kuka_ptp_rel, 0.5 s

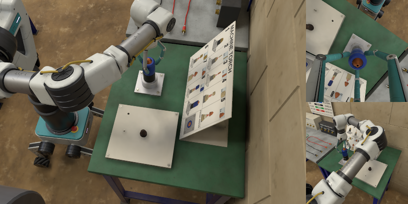R joints 114 18 -107 83 -69 82 153, 545 34 985, 0 1 -100, 4 100 1, 51, tips 0 -31 199, 30 16 199, -27 16 199. Torso joints 305. Camera 670 -634 1912, -8 47 -88, 99 13 -2

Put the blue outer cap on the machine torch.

PTP_REL {A1 -3.19, A2 0.31, A3 4.31, A4 -0.59, A5 -3.19, A6 3.10, A7 -46.80}
GRIP(61.1)
SET_thumb({thumb_x 0.0, thumb_y -7.2, thumb_z 0.1})
SET_index({index_x 2.9, index_y 1.6, index_z 0.1})
SET_middle({middle_x -5.3, middle_y 3.2, middle_z 0.2})
SET_torso({t1 1.4})
